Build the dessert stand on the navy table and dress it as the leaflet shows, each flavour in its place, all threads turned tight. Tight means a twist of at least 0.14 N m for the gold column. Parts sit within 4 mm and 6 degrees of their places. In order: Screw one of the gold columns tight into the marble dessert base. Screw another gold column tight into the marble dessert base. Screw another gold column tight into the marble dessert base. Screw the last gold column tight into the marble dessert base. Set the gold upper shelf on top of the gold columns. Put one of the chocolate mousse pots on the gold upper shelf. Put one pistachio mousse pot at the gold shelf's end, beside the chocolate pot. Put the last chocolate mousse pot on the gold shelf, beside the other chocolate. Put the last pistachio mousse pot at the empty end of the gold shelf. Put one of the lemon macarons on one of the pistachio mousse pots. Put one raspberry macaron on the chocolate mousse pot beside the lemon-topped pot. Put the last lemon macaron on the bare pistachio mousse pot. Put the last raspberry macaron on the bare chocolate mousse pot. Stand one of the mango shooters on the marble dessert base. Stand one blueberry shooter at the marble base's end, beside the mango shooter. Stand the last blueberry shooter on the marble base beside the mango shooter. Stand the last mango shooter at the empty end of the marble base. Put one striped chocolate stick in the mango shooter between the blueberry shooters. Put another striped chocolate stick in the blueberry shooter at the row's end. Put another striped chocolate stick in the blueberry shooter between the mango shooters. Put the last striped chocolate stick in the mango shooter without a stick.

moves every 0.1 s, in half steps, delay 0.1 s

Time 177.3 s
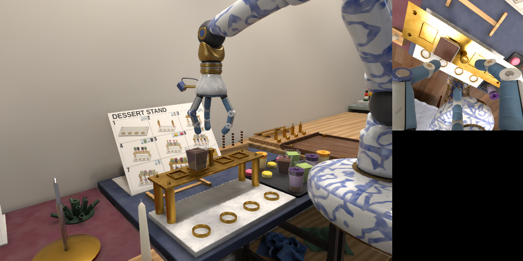C513 R510541434495600497580506560067t500459646i536521647m464521647e569461381

R603486546501512496500
R603494546501514496500
R603500546501514496500
R605504546501514496500
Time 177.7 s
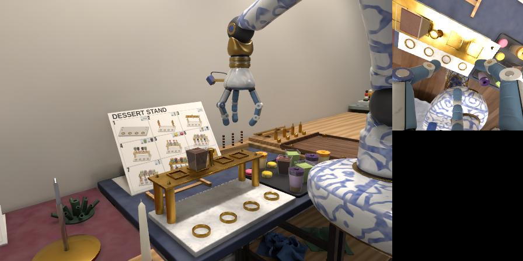C513 R534538445495600498586505551067t500459646i536521647m464521647e584451384

R605506546501514496500
R603510546503514495500
R603516546503514495500
R603522544503514495500
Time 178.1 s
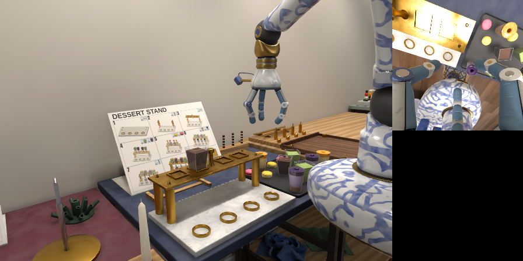C513 R556541454497600499590503543067t500459646i536521647m464521647e591448387

R601528545501514496500
R599538543501512496500
R594548542501510496500e515486552
R585564538503508495500e527482570
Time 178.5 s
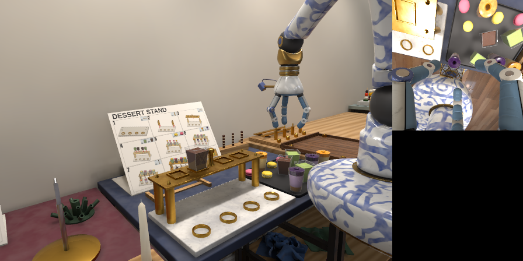C513 R574547462498600499593502535067t500459646i536521647m464521647e592446392

R576576533504506497500e534484585
R556578525502504498500e512496577
R536576517502504500500e465512560
R523578514e440522557
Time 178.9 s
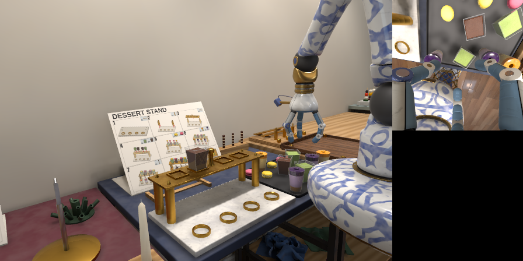C513 R587562468499600499595501532067t500459646i536521647m464521647e597444408

R516576509e443524561
R511566504e460522553
R504536501502500500500e481512528
hold
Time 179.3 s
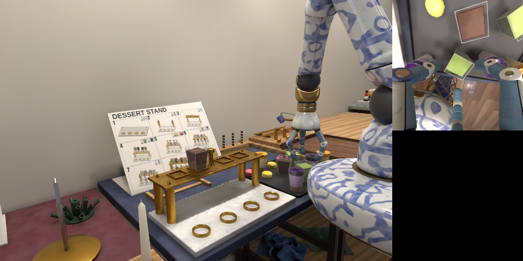C513 R590577470500600500595500531067t500459646i536521647m464521647e585449421

hold
hold
R500516500
R502532500
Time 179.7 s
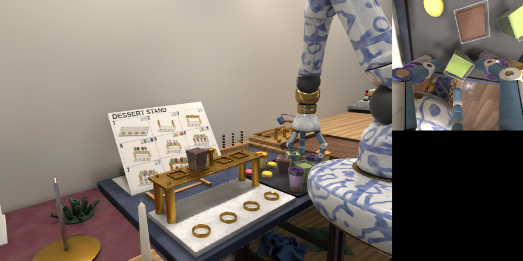C513 R590577470500600500595500531067t500459646i536521647m464521647e585449421

R500536502
R500528500
R500516500
R500506500
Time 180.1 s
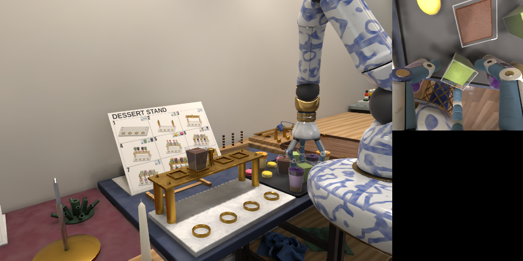C513 R590584470500600500595500531067t500459646i536521647m464521647e582452427

hold
hold
R496498499t500502501i497498500m503499500
R493498497t500508501i493496500m508496500
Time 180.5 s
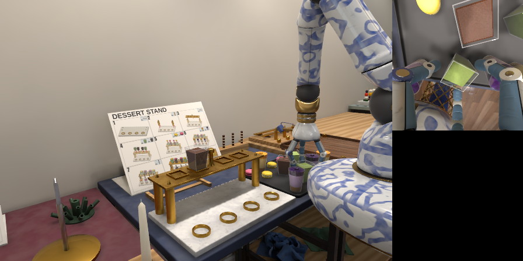C513 R590584470500600500595500531067t500459646i536521647m464521647e582452428

R493500497t500511501i490494500m510494500
Rt500503499i496497499m504497499
R498500500t500505498i491495497m508495497
R500500500500498500500t500505497i489495496m511495496
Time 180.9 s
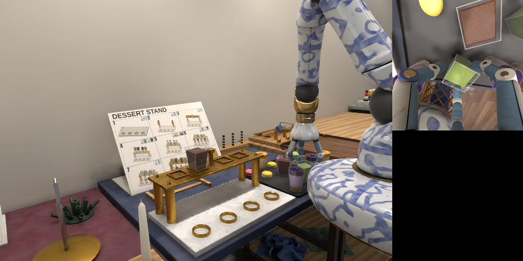C513 R589584469500600500595500531052t500467646i530516646m470516647e581452427

R500500500
Rt500504499i490496497m511496497
Ri490497498
hold
hold
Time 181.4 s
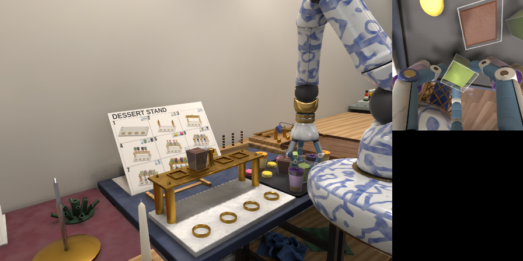C513 R589584469500600500595500532046t500472645i530514646m471514646e581452427

R498468500
R493434497i489497497
R484410491
R473404487500498500500t500502500
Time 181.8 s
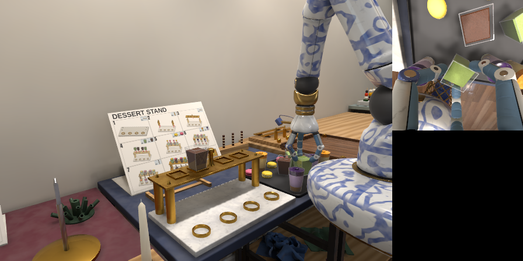C513 R588576469499600501595500532046t500472645i530514646m471514646e585449421

R468418484i489498497
R468438484500498498500
R468452484e541490471
R463450481500498498500e498500451
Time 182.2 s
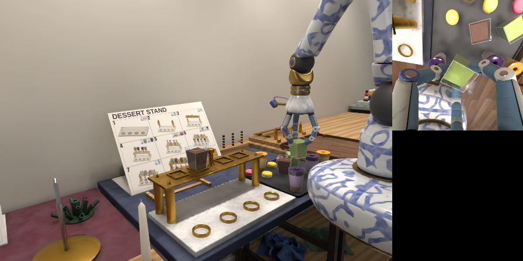C513 R582560466499600501594500533046t500472645i530514646m471514646e602443409

R447440472500496500500
R427432464500494500500
R416434458498492500500
R411440457498490500500e484512452
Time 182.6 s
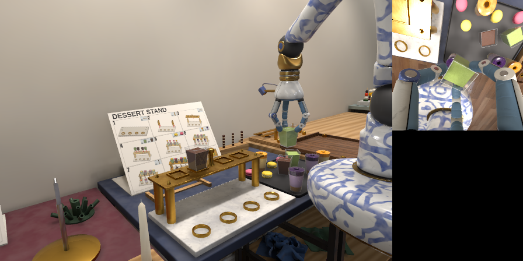C513 R569547460500600502593499536046t500472645i529514646m471514646e598444395

R410446457498490500500m511498497e492508469
R407452454498490500500e490508480
R402458453498490500500
R402462453498490500500m511498498
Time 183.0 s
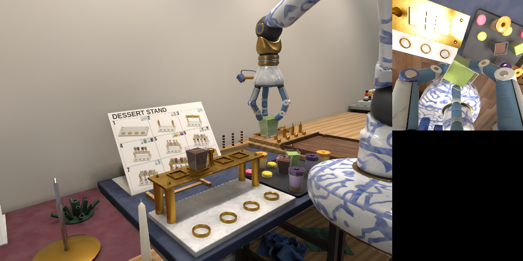C513 R550536450500600502591499542046t500472645i530514646m471514646e594447386

R402466453498490502500
R400468453498488502500
R398472452498488502500m511498497
R396476452498488500500
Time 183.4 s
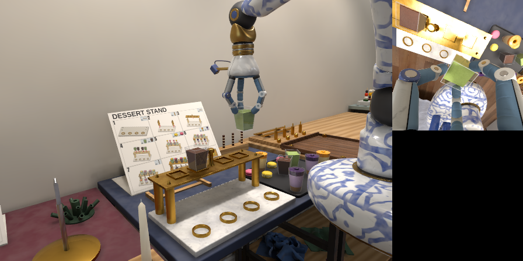C513 R530529440500600502587499549046t500472645i529514646m471514646e588450383

R396482452498490500500
R396488452498490502500
R396498452498490502500
R398508452498490502500
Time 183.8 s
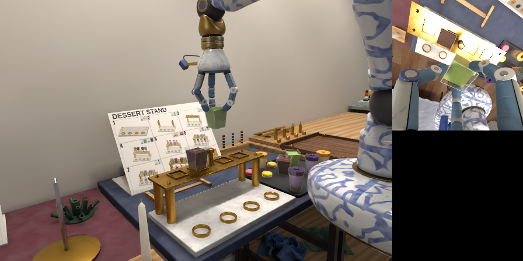C513 R509525430500600502583499556046t500472645i530514646m471514646e576456381

R401528455498492502500
R410546459498494502500
R428568468496496503500e444554495
R448582478
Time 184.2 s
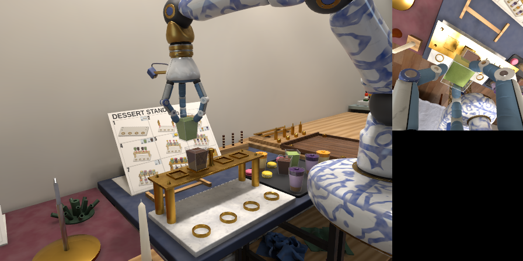C513 R489532420501600502580499560046t500472645i530514646m471514646e562467381

R471586488498498502500i489498497
R485574497
R496544501
hold
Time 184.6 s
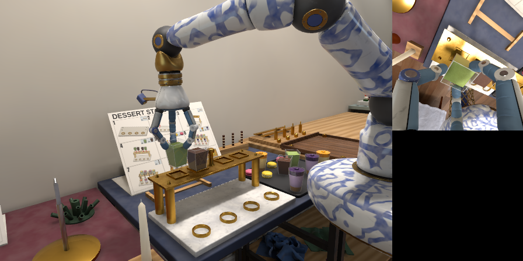C513 R484548418500600501579499561046t500472645i530514646m471514646e555476379

hold
hold
R500512500497500505500t500502499
R500522502495500507500
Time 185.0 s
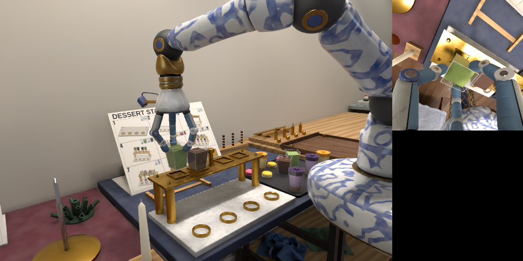C513 R484549418499600500579500561046t500472645i530514646m471514646e555475379

R502522502495500505500
R502518502
R500514502
R500510500
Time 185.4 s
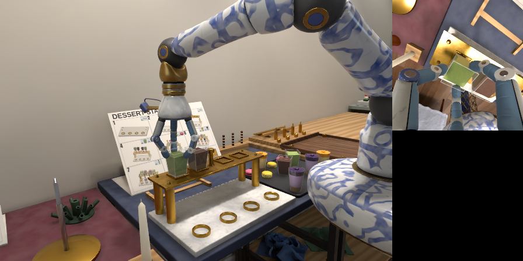C513 R484554418497600498579504561046t500472645i529514646m471514646e555475379

Ri488499497
hold
R500502500i489499497
hold
Rt500501500i492499498m508499498
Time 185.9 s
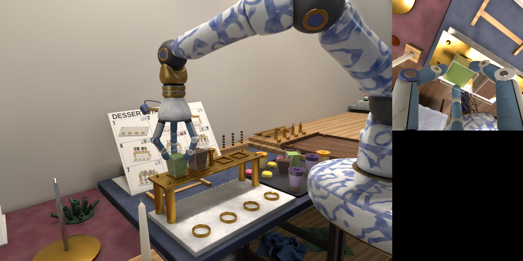C513 R484554418496600498579504561046t500472645i529514646m471514646e555475379

Ri497500500m503500500
Rt500499500i501500500m499500500
Rt500499500i501501500m499501500
Rt500498500i501501500m498501500
Rt500497500i502502500m498502500
Rt500493500i505504500m496504500
R500500500500498500500t500490501i506505500m495505500
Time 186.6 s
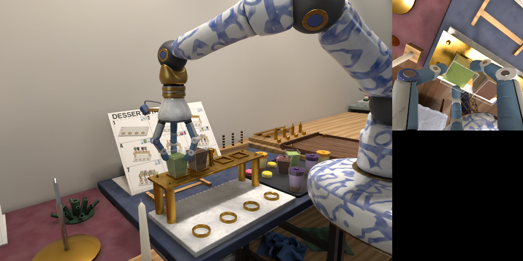C513 R484555418497600498579504561051t500470645i532515646m468515646e555475379

Rt500491501i504504500
Rt500494501m498503500
Rt500497501m499502500
R500494502i500501500
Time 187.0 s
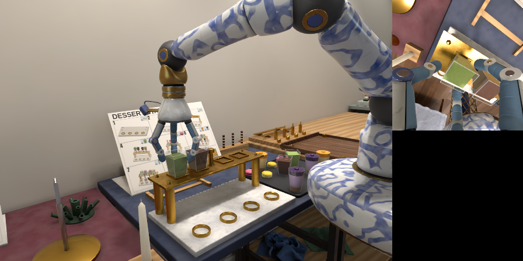C513 R484555418497600498578504562066t500460646i536520646m464519646e555475379

R505468503
R512442508500498500500
R528430519500490500500
R548432533500482500500e537458511
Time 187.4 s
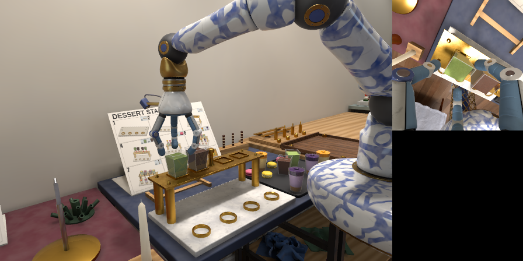C513 R485549418496600498578504562067t500458647i536521646m464521646e557473380

R569444549502470500500
R584458560502460500500
R593472567502452500500
R596484568504446497500
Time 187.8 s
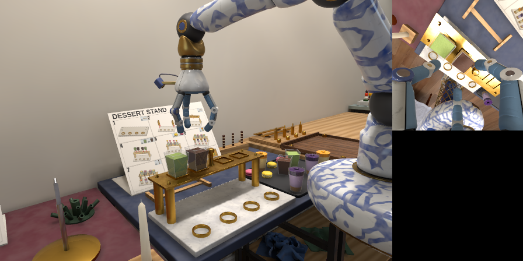C513 R498537428496600498564504577067t500458647i536521646m464521646e567462384

R596492568504440497500
R598498568504434497500e558458541
R598502570504432499500e558462543
R596506568504430499500
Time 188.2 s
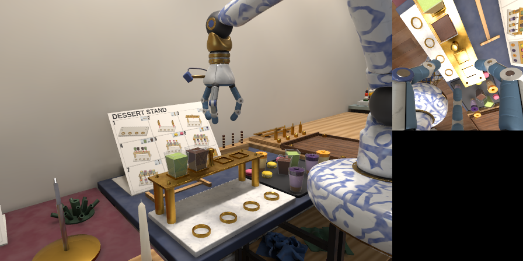C513 R517535442497600498527503596067t500458647i536521646m464521646e580451393

R596510570504430497500
R596514570504430497500
R596518568502430498500
R595522566502432498500
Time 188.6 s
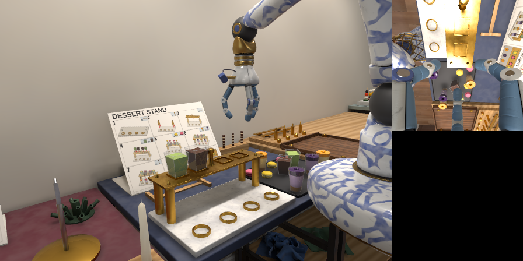C513 R537537457498600499477500597067t500458647i536521646m464521646e592445403

R593526567504436497500
R591532567504440497500
R591542565502446498500
R586552562502452498500e470510524
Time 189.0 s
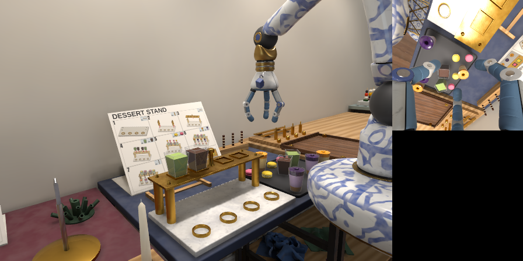C513 R557542470499600500435499576067t500458647i536521646m464521646e598443410

R579564557502460500500e455516532
R572576553502466500500
R560590545502476498500
R546598533504484497500
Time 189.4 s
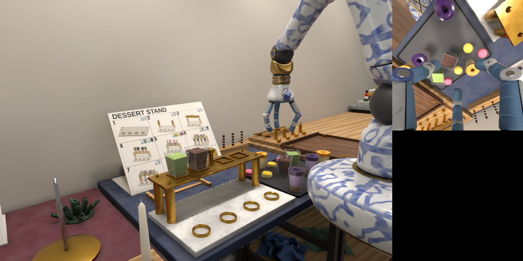C513 R573555482499600500415499553067t500458647i536521646m464521646e590446418

R529596521504492499500
R516582509502496500500
R507548503
R502518500
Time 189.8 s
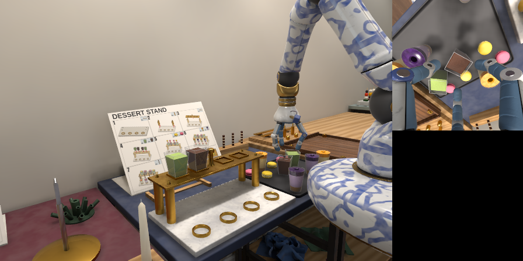C513 R580574487500600500411500546067t500458647i536521646m464521646e581453430

hold
hold
hold
hold
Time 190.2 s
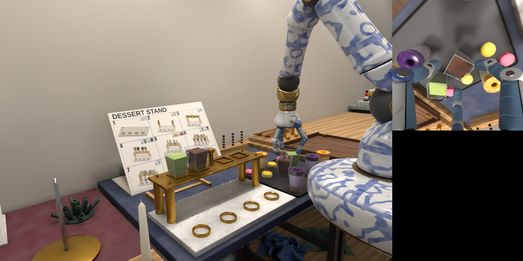C513 R580577487500600501411500546067t500458647i536521646m464521646e580454432

R498518502
R496536503500500502500
R498538502e482520524
R500530500
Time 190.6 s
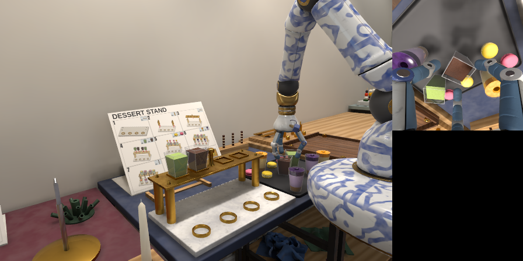C513 R580581488500600501411499546067t500458647i536521646m464521646e579456434

R500516498
hold
hold
hold
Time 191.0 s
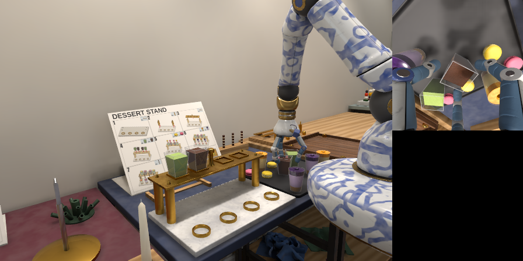C513 R580584487499600501411499546067t500458647i536521646m464521646e577458436

R504500499t500503500i498499500m502499500
R507500496t500508500i493496500m507496500
R507498496t500512500i490494500m510494500
Rt500502500i498499500m502499500
R502500500t500504499i495497499m506497499
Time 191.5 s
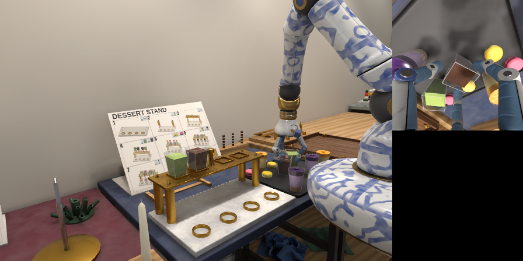C513 R581584487499600501411499546055t500466647i531518646m469518647e577458436

R500500500500498500500t500505498i491496497m509495497
R500500500t500507498m510495497
Rt500506498i490495497m510495497
hold
